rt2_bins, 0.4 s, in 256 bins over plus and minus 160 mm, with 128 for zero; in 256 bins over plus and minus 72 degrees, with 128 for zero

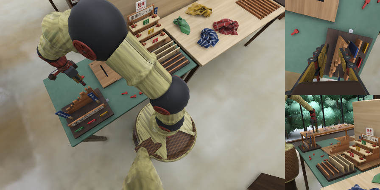R 539 284 224, 1 -1 -100, -96 -27 0, 34. Base. Camera 23 163 907, 29 -21 -93, -57 -82 0

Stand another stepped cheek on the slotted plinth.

0 104 179 113 128 128 106 188 128 128 128
